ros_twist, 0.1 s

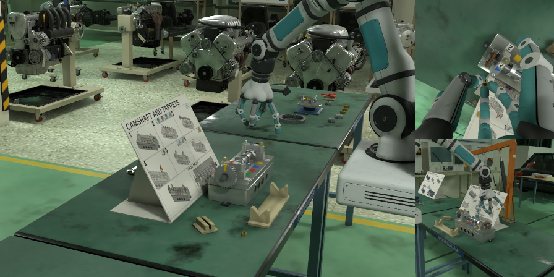R 539 -252 184, 16 -9 -98, 36 93 -2, 10, tips 0 -11 146, 89 -29 145, 7 11 146, -8 11 147, -89 -29 145. Base. Camera -54 1502 674, 38 -88 -29, -92 -40 3

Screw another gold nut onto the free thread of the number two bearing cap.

twist: {linear: {x: 0.017, y: 0.032, z: 0.010}, angular: {x: -0.11, y: 0.30, z: 1.67}}
gripper: {position: 0.000}
thumb: {thumb_x: 0.000, thumb_y: 0.000, thumb_z: 0.000}
index: {index_x: 0.000, index_y: 0.000, index_z: 0.000}
middle: {middle_x: 0.000, middle_y: 0.000, middle_z: 0.000}
ring: {ring_x: 0.000, ring_y: 0.000, ring_z: 0.000}
little: {little_x: 0.000, little_y: 0.000, little_z: 0.000}
cmd_vel: {linear: {x: 0.000, y: 0.000}, angular: {z: 0.00}}
